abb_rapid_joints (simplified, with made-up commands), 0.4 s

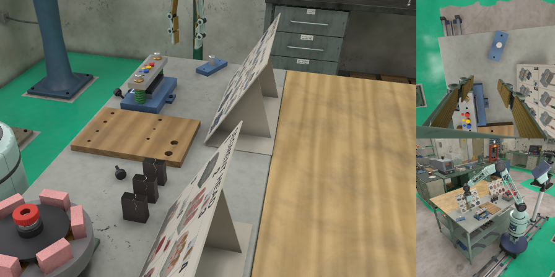R joints 41 27 101 0 53 -28, 582 -476 1008, -2 1 -100, -22 -98 -1, 76. Torso joints 14. Base. Camera -727 -860 1515, 81 18 -56, 24 -97 2
MoveAbsJ [40.7,27.3,100.7,-0.2,53.2,-28.0], v10, fine, tool0;
g_MoveTo 76.2;
Set_torso [14.5];
Set_base [0.0,0.0,0.0];

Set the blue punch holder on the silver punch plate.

MoveAbsJ [39.4,35.5,89.7,0.3,55.0,-19.9], v300, fine, tool0;
Set_base [0.0,0.1,0.0];
